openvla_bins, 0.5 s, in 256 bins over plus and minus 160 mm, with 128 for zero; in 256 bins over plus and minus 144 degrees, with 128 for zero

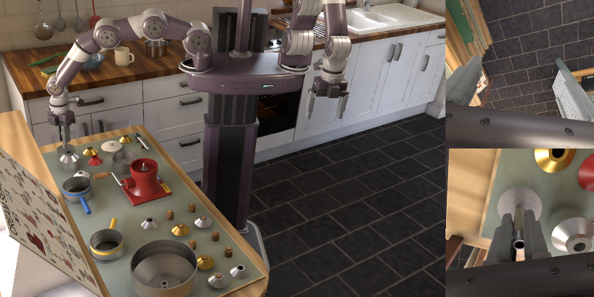R -615 -39 1726, -7 84 53, 88 30 -37, 16. L 327 -111 1436, -6 84 53, 99 -2 14, 94. Base. Camera 1012, 6 -84 -53

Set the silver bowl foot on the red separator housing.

195 98 67 128 128 128 31 128 128 128 128 128 128 255 128 128 128
